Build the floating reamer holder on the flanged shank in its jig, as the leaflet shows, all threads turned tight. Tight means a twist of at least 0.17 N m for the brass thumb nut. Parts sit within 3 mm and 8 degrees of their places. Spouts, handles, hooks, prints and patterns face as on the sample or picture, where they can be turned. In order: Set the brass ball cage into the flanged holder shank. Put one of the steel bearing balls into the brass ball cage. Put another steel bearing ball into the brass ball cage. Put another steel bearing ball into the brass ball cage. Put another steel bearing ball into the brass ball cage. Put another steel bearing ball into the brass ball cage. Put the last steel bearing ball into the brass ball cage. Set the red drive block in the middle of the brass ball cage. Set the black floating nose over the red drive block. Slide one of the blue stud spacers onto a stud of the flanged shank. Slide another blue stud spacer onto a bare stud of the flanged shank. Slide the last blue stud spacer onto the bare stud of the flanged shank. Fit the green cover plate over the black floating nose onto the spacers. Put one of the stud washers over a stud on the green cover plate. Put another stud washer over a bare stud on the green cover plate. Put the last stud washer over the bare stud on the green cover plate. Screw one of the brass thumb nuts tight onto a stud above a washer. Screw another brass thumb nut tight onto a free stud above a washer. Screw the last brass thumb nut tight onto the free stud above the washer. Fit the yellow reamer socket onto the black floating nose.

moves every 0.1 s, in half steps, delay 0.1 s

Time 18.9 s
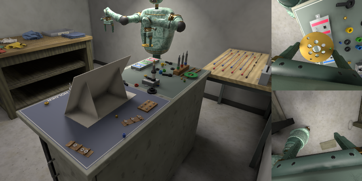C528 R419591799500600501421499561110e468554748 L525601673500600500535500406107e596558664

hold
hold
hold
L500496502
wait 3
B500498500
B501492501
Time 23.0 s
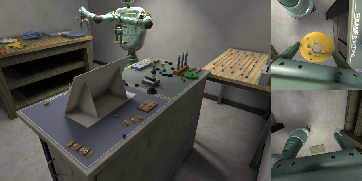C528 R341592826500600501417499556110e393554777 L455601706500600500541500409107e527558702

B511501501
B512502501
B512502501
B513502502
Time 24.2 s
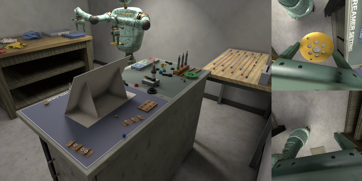C528 R333591807500600501416499555110e385554759 L448601689500600500542500409107e520558686

B519503502
B519503502
B520503502
B521502503
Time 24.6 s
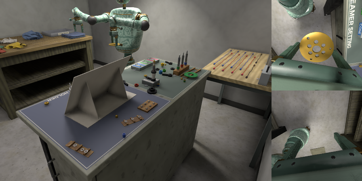C528 R329591798500600501416499554110e382554751 L445601681500600500543500410107e517558678

B521502503
B522503502
B522503502
B523503502
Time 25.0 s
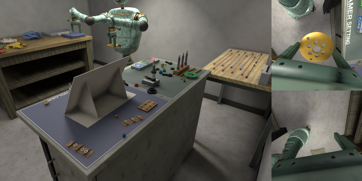C528 R325591788500600501416499554110e378554741 L442601672500600500543500410107e514558670

B523503503
B524503503
B524503503
B525503502
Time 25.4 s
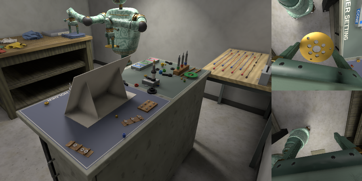C528 R320592778500600501415499553110e374554731 L439601663500600500544500410107e510558661

B525503502
B526503503
B526503503
B526503503
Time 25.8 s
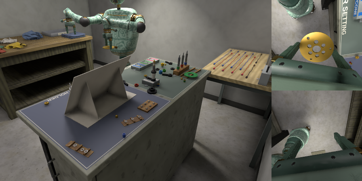C528 R316592766500600501415499552110e370554720 L435601652500600500545500411107e506558651

B526503503
B527503503
B527503503
B527503503
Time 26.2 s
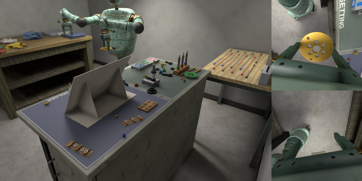C528 R311592754500600501414499551110e365554709 L431601641500600500546500411107e503558641

B528504503
B528504503
B528503503
B528503503
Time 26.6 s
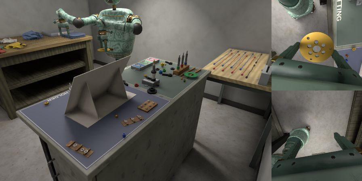C528 R306591741500600501414499551110e361554697 L427601630500600500547500411107e499558630

B528504503
B529504503
B529503503
B529503503
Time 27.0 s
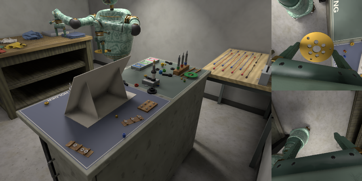C528 R301591728500600501413499550110e356554684 L423601618500600500547500412107e495558618

B528504503
B529504503
B529503503
B529503504
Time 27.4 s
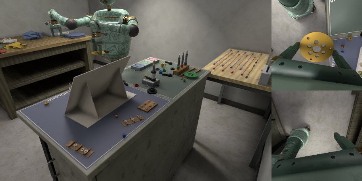C528 R296591715500600501413499549110e352554672 L420601606500600500548500412107e491558607

B529504504
B529504503
B529504503
B528503503
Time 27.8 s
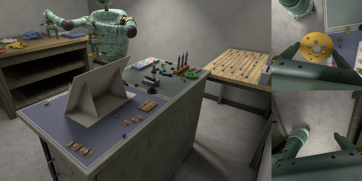C528 R292591702500600501412499548110e348554659 L416601594500600500549500413107e488558596

B528503503
B529503503
B528504503
B528504503
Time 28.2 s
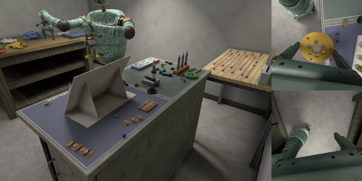C528 R287592689500600501412499547110e344554646 L412601582500600500550500413107e484558585

B528503503
B528503503
B528503503
B528504503
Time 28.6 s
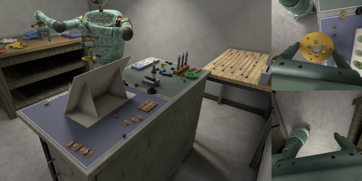C528 R282592676500600501411499546110e340554634 L409601570500600500551500414107e481558574

B527504503
B526503503
B526503503
B526503503
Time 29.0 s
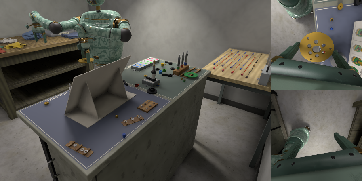C528 R279591664500600501411499546110e336554622 L406601559500600500551500414107e478558563

B526503503
B525503503
B525503502
B525503502
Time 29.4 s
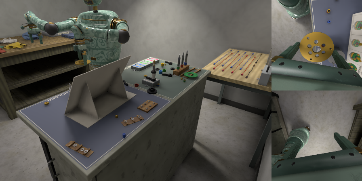C528 R275591652500600501411499545110e333554611 L403601548500600500552500415107e475558553

B524503503
B523503503
B523503502
B523503502
